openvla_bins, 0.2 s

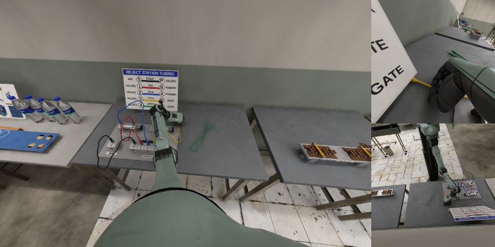R -64 -26 1013, 0 31 95, 100 1 0, 0, tips 22 45 129, 25 63 131, 8 52 77, -14 50 70. Base. Head -15 48. Camera 737, 0 -67 -74

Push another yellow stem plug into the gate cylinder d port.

138 139 110 128 132 133 1 128 128 128 128 128 128 128 129 127 128 128 127 128 128 128 128 128
